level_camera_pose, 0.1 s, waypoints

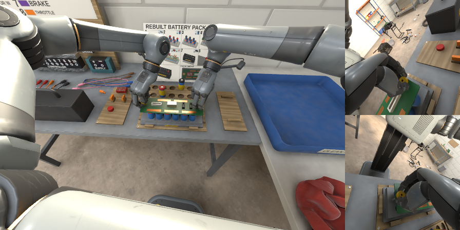R 121 390 368, 0 100 -1, -59 -1 -81, 15, tips 17 32 123, 25 64 125, 6 63 124, -14 42 56. L -126 390 384, 0 100 -1, 59 0 80, 15, tips 17 -31 123, 25 -61 124, 6 -63 124, -13 -42 57. Base. Head 9 52. Camera 495, 0 78 62, 100 0 0
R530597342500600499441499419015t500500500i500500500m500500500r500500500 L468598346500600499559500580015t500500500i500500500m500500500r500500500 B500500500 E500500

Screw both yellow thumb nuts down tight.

R530597342499600500441499419001t505539480i498477490m500481490r500499501 L469597346500600499559500580001t505460479i498521491m500520489 E497499
